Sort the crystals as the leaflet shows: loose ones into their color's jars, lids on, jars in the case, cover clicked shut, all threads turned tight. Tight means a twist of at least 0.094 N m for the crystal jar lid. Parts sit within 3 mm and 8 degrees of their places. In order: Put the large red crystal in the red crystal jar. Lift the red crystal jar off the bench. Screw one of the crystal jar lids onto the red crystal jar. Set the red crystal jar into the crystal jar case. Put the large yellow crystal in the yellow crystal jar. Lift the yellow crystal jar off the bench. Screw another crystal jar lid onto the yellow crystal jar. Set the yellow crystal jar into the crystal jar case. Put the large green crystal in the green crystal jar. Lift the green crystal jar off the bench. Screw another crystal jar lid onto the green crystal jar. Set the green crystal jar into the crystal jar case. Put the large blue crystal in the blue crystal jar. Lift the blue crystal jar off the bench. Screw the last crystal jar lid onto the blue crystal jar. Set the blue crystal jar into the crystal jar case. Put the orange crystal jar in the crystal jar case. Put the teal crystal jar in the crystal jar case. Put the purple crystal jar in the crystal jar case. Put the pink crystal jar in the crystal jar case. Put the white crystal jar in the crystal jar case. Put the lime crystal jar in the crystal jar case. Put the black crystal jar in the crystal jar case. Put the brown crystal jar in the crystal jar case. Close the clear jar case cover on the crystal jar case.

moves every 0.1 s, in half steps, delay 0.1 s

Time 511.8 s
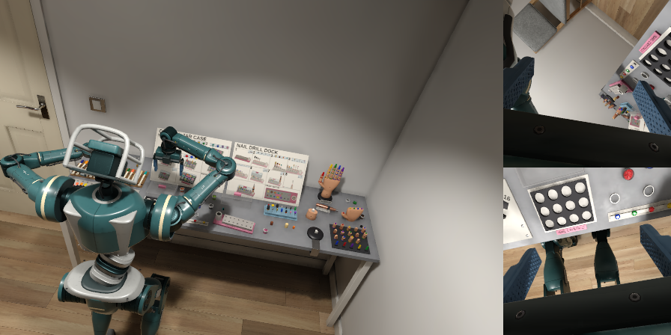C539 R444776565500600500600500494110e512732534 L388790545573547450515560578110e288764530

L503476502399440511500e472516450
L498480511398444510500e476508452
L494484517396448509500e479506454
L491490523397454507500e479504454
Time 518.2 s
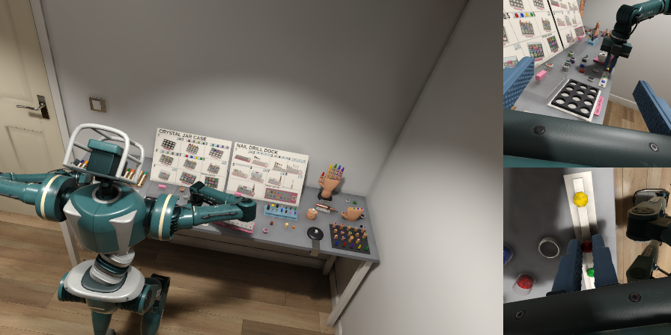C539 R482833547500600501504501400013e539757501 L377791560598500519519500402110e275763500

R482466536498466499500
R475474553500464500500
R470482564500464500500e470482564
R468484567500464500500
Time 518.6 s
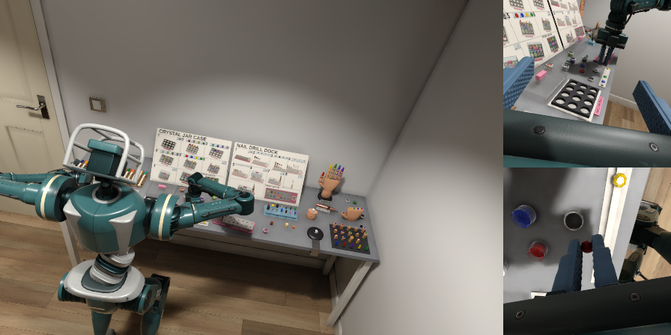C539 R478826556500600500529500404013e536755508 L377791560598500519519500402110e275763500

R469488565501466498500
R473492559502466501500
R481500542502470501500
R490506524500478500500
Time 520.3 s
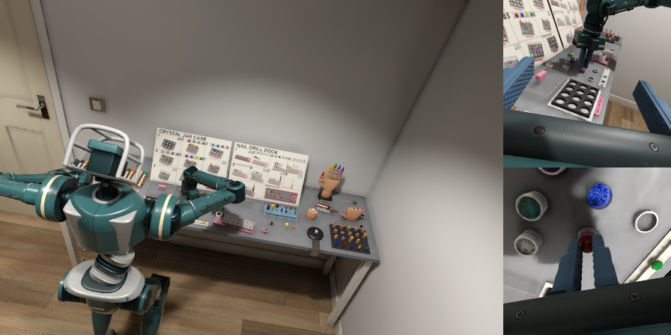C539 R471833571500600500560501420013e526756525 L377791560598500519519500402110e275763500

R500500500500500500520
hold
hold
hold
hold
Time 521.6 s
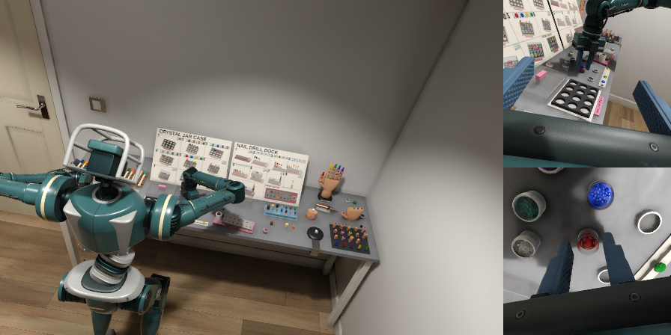C539 R470834571500600500560500420033e526756526 L377791560598500519519500402110e275763500

R500500500500500500467
hold
hold
hold
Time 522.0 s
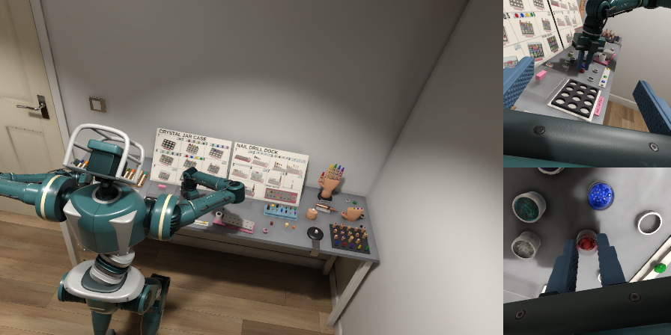C539 R470834572500600500560500420022e526756526 L377791560598500519519500402110e275763500

hold
hold
R500482500 L511500502500500500460
R498464499500498500500 L525500506500500500460
R489448498500486500500 L549498509500500500460
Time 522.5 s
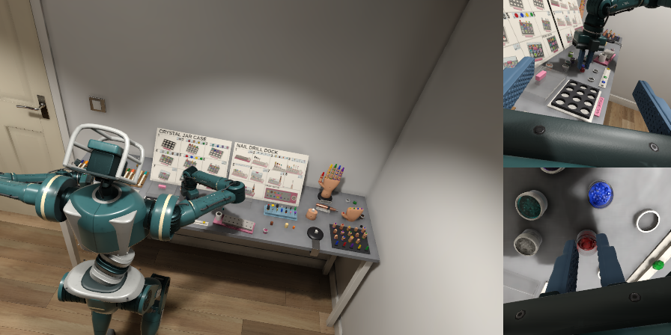C539 R470832572500600501560501420021e526756525 L379791560598500519519500402105e275764500

R474440496500472500500e494468506 L565500512500500500460
R449438495500466500500 L573500515500500500460
R427440493498466499500 L570500512500500500464
R414440491498466499500 L553500509
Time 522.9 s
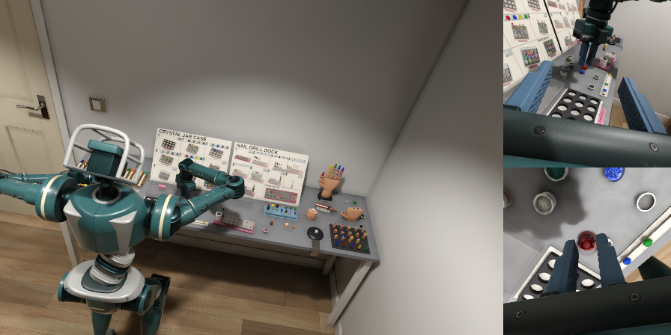C539 R462819570500600501575501434021e524750527 L393791563598500519519500402069e279772510

R414442491500466500500 L532500506
R412442490500466500500 L515498502
R412442490500466500500
R411442492500466500500e436464538 L500500500
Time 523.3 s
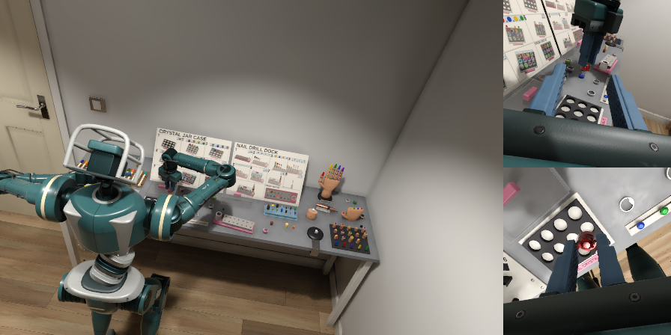C539 R443806568500600501589500455021e513744537 L399791564598500519519500402046e282776516

R411442492500466500500e431464535
R412442490500466500500e429468531
R412442490499466502500e427470528
R412440490499466502500
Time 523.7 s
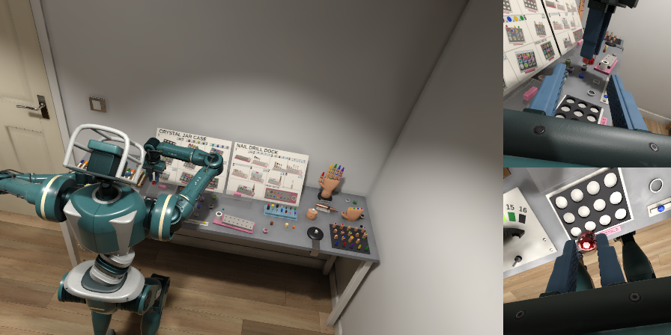C539 R424793566500600501598500480021e498737545 L399791564598500519519500402046e282776516

R412444490500466500500
R411454492500466500500
R412466490500466500500
R430486492500470500500
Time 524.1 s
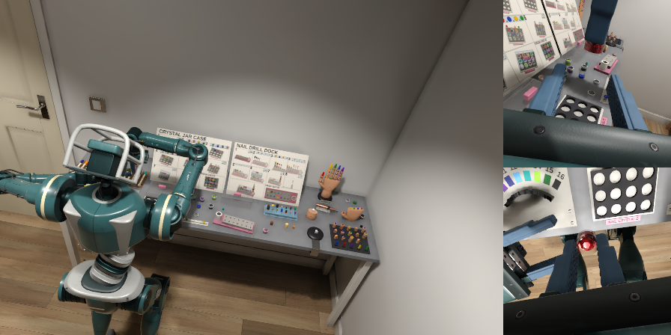C539 R404782564500600500600500506021e480731549 L399791564598500519519500402046e282776516

R453502497502478501500
R478506498
hold
R500500500500498500500
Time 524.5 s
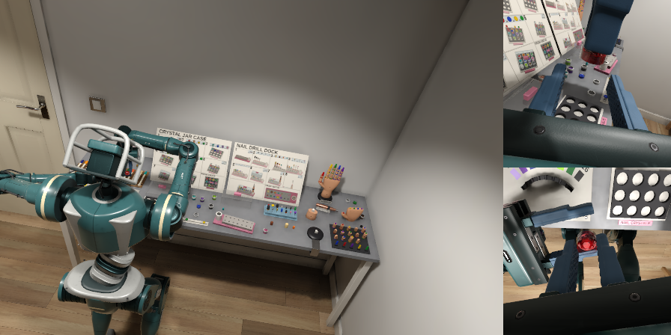C539 R396781563500600500598500519021e470731551 L399791564598500519519500402046e282776516

hold
hold
R501512498
R502524497
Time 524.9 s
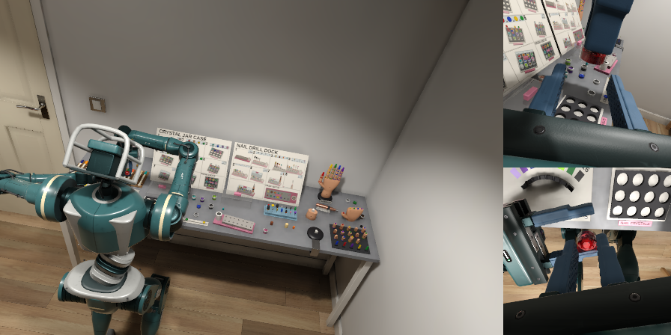C539 R396782563500600500598500520021e470731551 L399791564598500519519500402046e282776516

R503526499
R502522501
R500512500
hold
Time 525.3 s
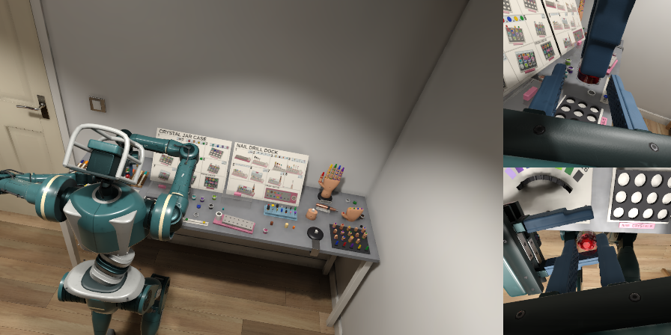C539 R396787563500600500598500520021e470734552 L399791564598500519519500402046e282776516

R500500500
hold
L500500500500500500460
L500500500500500500460
L500500500500500500460
L500500500500500500467
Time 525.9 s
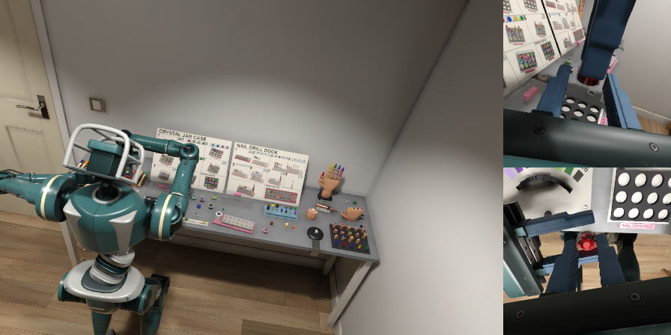C539 R396787563500600500598500520021e470734552 L399791564598500519519500402033e282776516

hold
hold
hold
hold
R500500500500500500514
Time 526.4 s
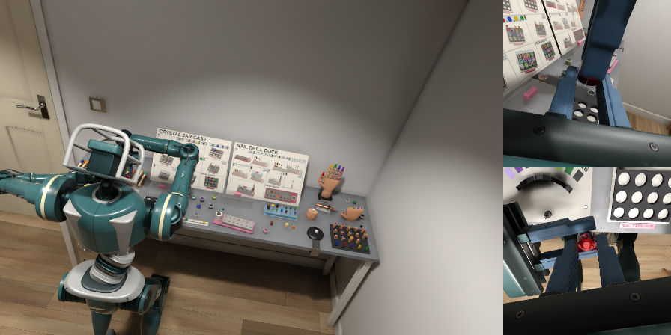C539 R396787563500600500598500520021e470734552 L399791564598500519519500402022e282776516

hold
hold
hold
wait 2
R503486499
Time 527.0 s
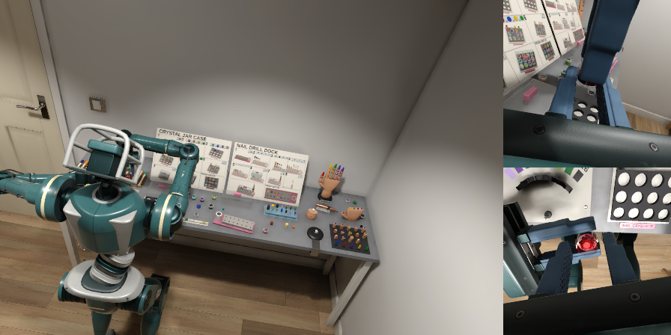C539 R396787563500600500598500520035e470734552 L399791564598500519519500402022e282776516

R512472500
R542476497500494500500
R570492496500488500500e568496488
R585522496499486502500e584512486
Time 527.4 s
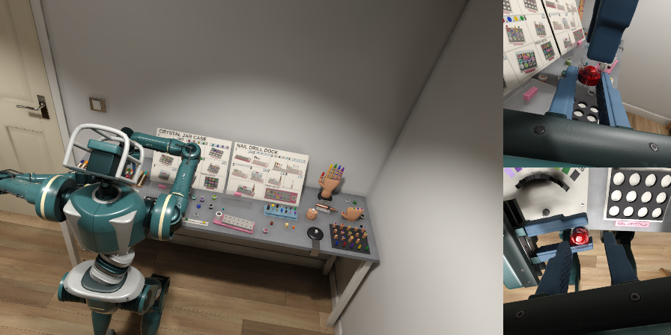C539 R400783563500600501598500522035e474732551 L399791564598500519519500402022e282776516

R588546495498484499500
R589560496498484499500
R586564497498486499500
R582566497500486500500
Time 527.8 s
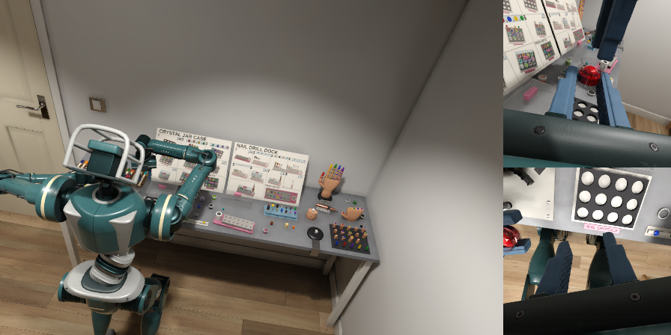C539 R419791562500600500594500533035e493737547 L399791564598500519519500402022e282776516

R582568497500484500500
R583568495500484500500
R582566497498486499500e563530459
R582566497499486497500
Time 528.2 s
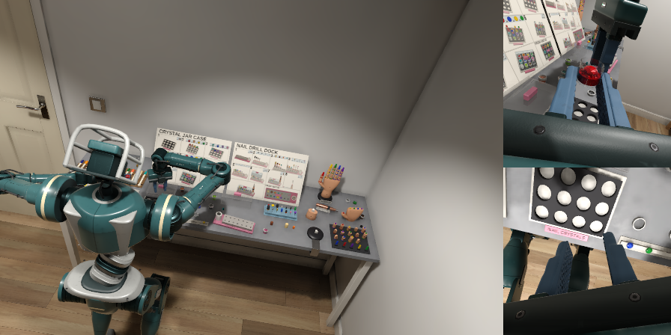C539 R437806561499600500590501544035e510747540 L399791564598500519519500402022e282776516

R580568495501484498500
R576572495500484500500
R568572497500486500500
R543560498500488500500
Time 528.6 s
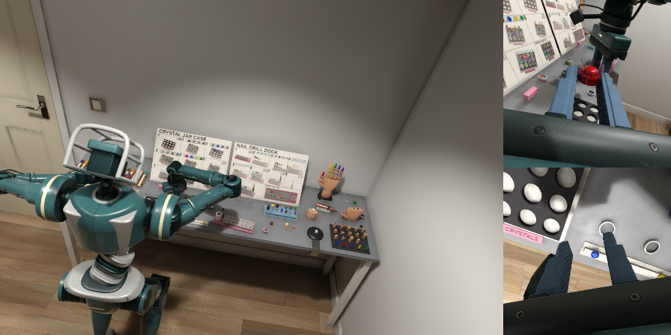C539 R455821560500600500584500554035e522754530 L399791564598500519519500402022e282776516

R522542499500492500500
R507520500500496500500
R502506501
hold
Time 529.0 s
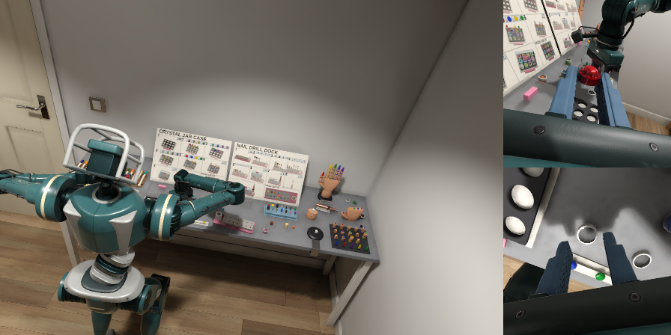C539 R461831560499600500581501559035e526758526 L399791564598500519519500402022e282776516

R500500500
R500502500
R500514500
R500528500
R500532500
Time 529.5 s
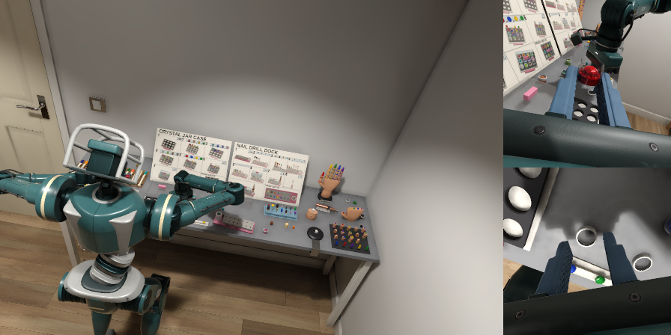C539 R461833560499600500581501559035e526759526 L399791564598500519519500402022e282776516

R499526502
R498514499
hold
R500500500
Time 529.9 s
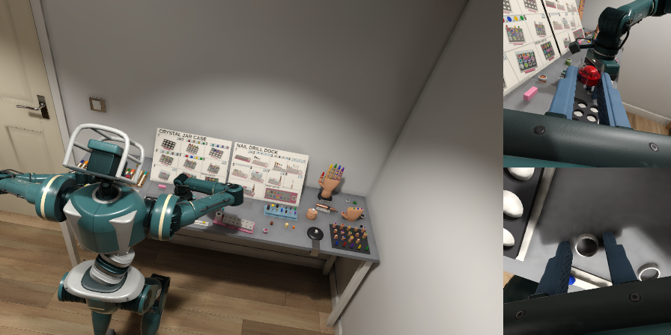C539 R461838560499600500581501559035e525761526 L399791564598500519519500402022e282776516

hold
R500500500501500498465
hold
hold
hold
